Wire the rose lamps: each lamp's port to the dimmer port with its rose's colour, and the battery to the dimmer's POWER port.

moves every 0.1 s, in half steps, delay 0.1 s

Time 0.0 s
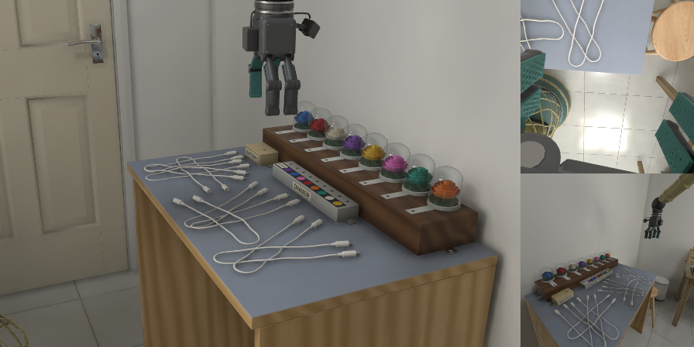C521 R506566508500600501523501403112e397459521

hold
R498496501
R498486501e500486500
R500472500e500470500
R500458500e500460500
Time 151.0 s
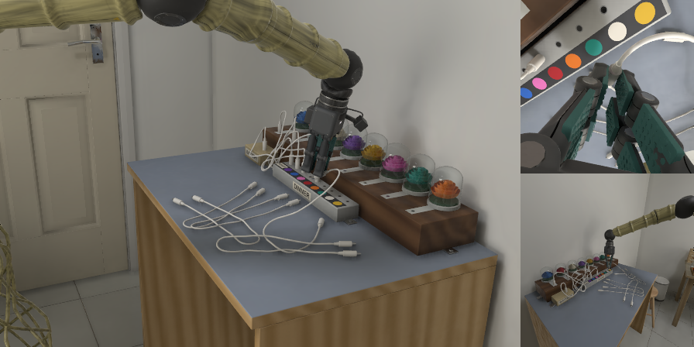C521 R534620585483598507463500407011e466518500

R512510519494438459500e497468510
R511510514499438460500e494472489
R512512509502440460500e493478475
R511512507508444461500e492482463
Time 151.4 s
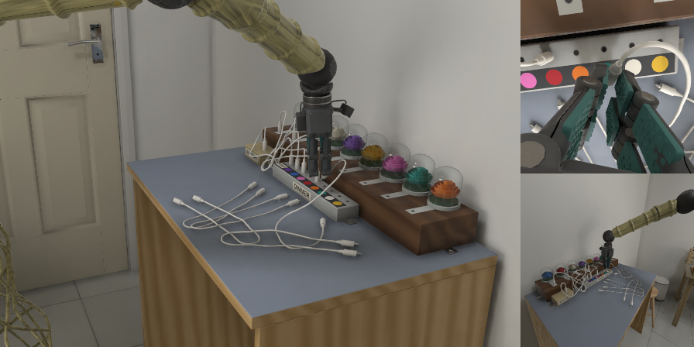C521 R536622588511599501509500400011e466511502

R507512502511450466500e492490458
R503508500510464474500e492498458
R502504499506478482500
R500502500504490492500
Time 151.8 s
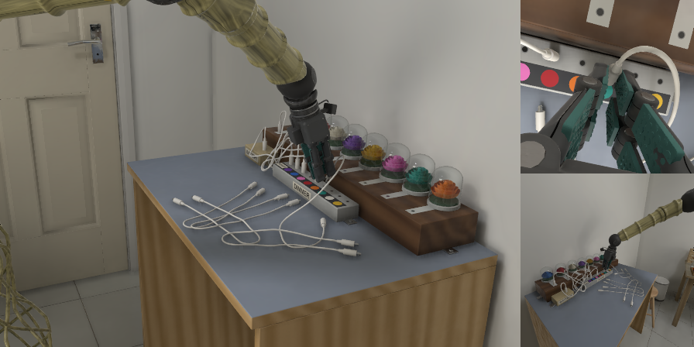C521 R538624589531594514541500409011e464509495

hold
hold
R500500500
hold
hold
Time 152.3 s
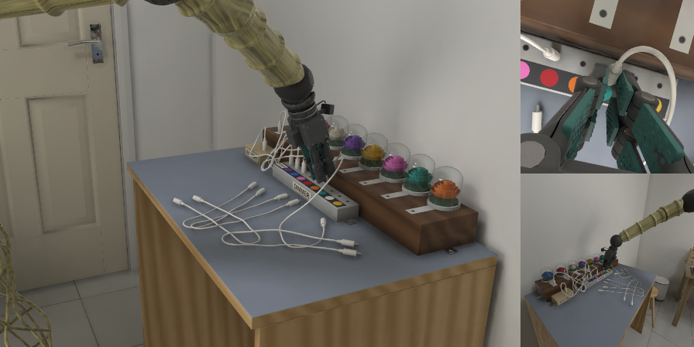C521 R538624589533593516543500410011e464509493

R505516503
R512530506
R517528509
R517516509
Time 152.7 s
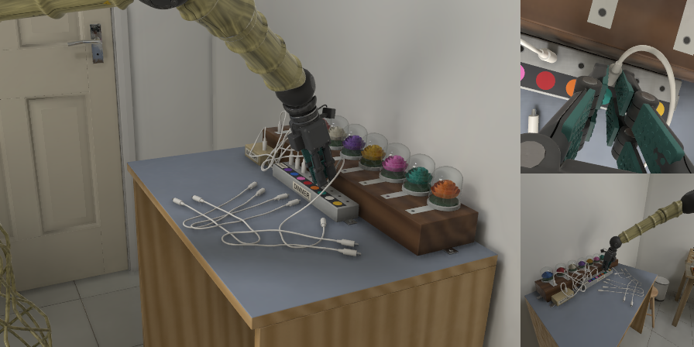C521 R539627589533593516543501410011e465511495

R512512506500500497500
R502514503
R497512500
R497512500498500504500e502514499
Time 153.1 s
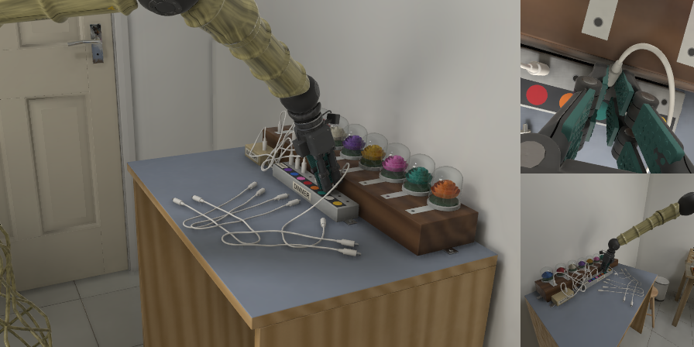C521 R542631591534592517543500410011e466513497

R495510497494500512500
R491508495490500520500
R489500496488500524500
R485500494488500524500
